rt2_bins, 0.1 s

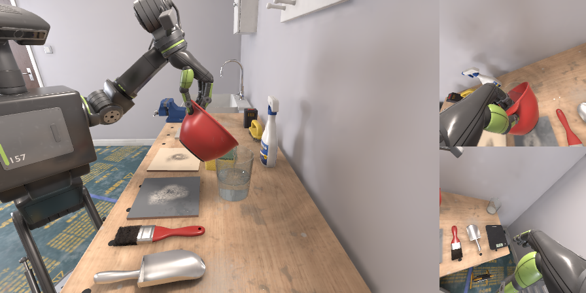R 355 -57 426, 0 0 -100, 100 0 0, 96, tips 15 -12 123, 21 106 124, 4 106 125, -13 107 122, -28 104 102. L 442 293 297, -2 -19 -98, -45 -87 18, 0, tips 15 -40 123, 19 -57 125, 4 -52 124, -12 -54 121, -27 -63 109. Camera 851 -41 441, -63 65 -42, 72 69 0

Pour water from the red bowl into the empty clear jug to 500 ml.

0 128 128 128 128 128 128 0 128 128 128 128 128 128 128 128 128 128 128 128 128 128 128 127 126 126 140 124 128 255 128 128 128 128 128 128 128 128 128 128 128 128 128 128 128
